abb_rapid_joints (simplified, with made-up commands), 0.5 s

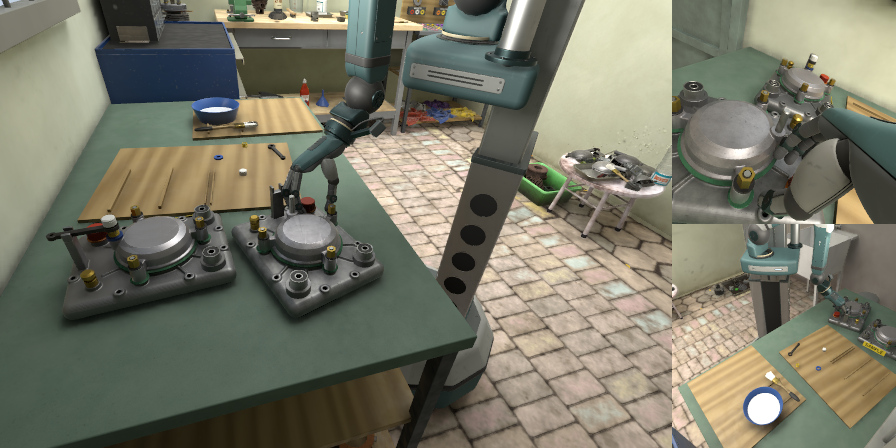R joints -72 53 128 -43 32, 178 451 863, -26 25 -93, 69 72 1, 41, tips 15 20 125, 23 74 125, 7 79 125. Torso joints 747. Base. Camera -133 946 1251, 38 -71 -59, -86 -50 6
MoveAbsJ [-71.5,52.8,128.3,-43.2,32.5], v10, fine, tool0;
g_MoveTo 40.7;
Set_thumb [15.0,20.4,124.6];
Set_index [23.4,73.6,125.3];
Set_middle [6.8,78.7,125.0];
Set_torso [747.3];
Set_base [0.0,0.0,0.0];

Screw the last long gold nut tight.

MoveAbsJ [-70.0,46.4,134.0,-42.6,32.6], v80, fine, tool0;
g_MoveTo 39.4;
Set_thumb [14.9,20.2,124.7];
Set_middle [5.8,75.3,125.1];
Set_base [0.1,0.0,-0.1];
